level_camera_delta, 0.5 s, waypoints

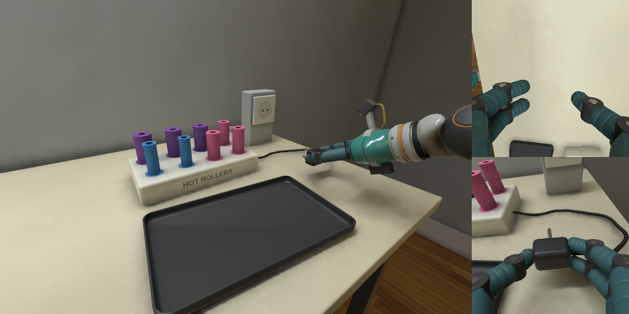R 183 180 411, -51 46 73, 84 6 54, 33, tips 0 -24 144, 12 26 146, -12 26 146. L -415 16 53, 2 100 1, -54 0 84, 46, tips 0 32 146, 12 -31 147, -12 -31 147. Base. Head -33 24. Camera 1036, 0 41 91, 100 0 0

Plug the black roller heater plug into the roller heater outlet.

R485472553463502554485t500541475i500465484m500464484 L500500500500500500501t500500500i500500500m500500500 B500500500
